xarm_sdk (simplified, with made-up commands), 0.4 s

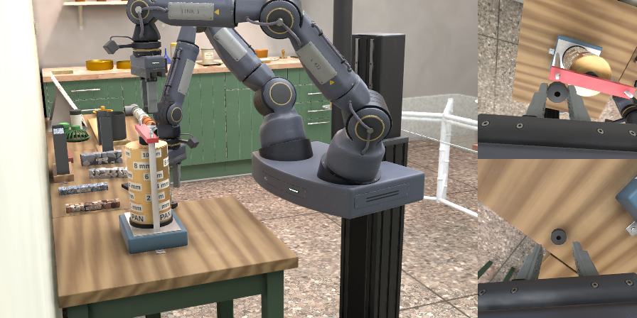R 376 -294 69, 0 0 -100, 83 55 0, 44. L 534 -32 364, 0 1 -100, -4 -100 -1, 28. Base. Camera 1042 1254 589, -49 -84 -25, -86 51 -2
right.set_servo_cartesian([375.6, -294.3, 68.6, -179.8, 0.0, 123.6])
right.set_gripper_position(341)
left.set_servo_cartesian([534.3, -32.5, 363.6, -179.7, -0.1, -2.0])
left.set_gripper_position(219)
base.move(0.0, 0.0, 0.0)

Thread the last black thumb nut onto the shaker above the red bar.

right.set_servo_cartesian([376.9, -291.9, 28.9, -179.8, 0.0, 123.6])
left.set_servo_cartesian([535.4, -31.6, 327.6, -180.0, 0.0, 6.6])
left.set_gripper_position(150)
